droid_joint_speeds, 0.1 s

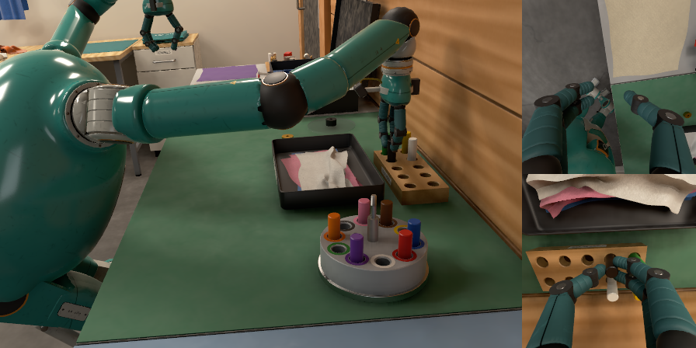R joints 102 82 -47 63 86 -107 -52, 584 -493 72, -1 1 -100, 54 84 0, 8, tips 0 -12 145, 12 14 146, -12 12 146. L joints 145 85 -70 108 -58 113 17, 426 245 232, 1 0 -100, 71 -71 0, 42, tips 0 30 146, 12 -29 147, -12 -29 146. Torso joints 296. Base. Camera -164 -1115 433, 51 76 -40, 81 -58 -7

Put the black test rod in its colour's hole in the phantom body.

[0.00, 0.00, 0.00, 0.00, 0.00, 0.00, 0.00, 1.00, 0.000, 0.000, 0.000, 0.000, 0.000, 0.000, 0.000, 0.000, 0.000, 0.00, 0.00, 0.00, 0.00, 0.00, 0.00, 0.00, 0.67, 0.000, 0.000, 0.000, 0.000, 0.000, 0.000, 0.000, 0.000, 0.000, 0.000, 0.000, 0.000, 0.00]
